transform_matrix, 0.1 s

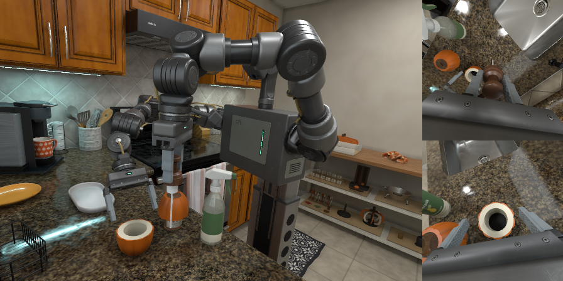R 618 52 116, -3 64 -77, 100 4 0, 110. L 588 215 287, 0 0 -100, 76 65 0, 41. Base. Camera 810 639 480, -59 -77 -23, -80 59 8
right matrix: -0.027 0.999 -0.027 0.618 0.767 0.038 0.640 0.052 0.641 -0.003 -0.768 0.116; gripper: 0.110
left matrix: -0.646 0.763 0.004 0.588 0.763 0.646 0.001 0.215 -0.002 0.003 -1.000 0.287; gripper: 0.041
base: 0.000 0.000 0.000

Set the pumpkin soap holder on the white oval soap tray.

right matrix: -0.041 0.998 -0.038 0.620 0.762 0.056 0.645 0.052 0.647 -0.002 -0.763 0.112
left matrix: -0.646 0.763 0.004 0.587 0.763 0.646 0.002 0.214 -0.001 0.004 -1.000 0.288; gripper: 0.032
